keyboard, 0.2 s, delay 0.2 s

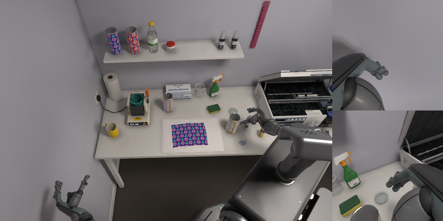R 506 1230 903, -58 71 41, 58 0 82, 110, tips 18 -8 148, 28 119 149, 8 120 149, -12 48 78, -25 46 71. L -426 912 344, -8 2 100, 96 -28 9, 114, tips 18 13 147, 28 -124 148, 8 -124 149, -12 -47 79, -26 -46 71. Camera 1446, -3 79 62, 100 3 0

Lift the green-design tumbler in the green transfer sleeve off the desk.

-
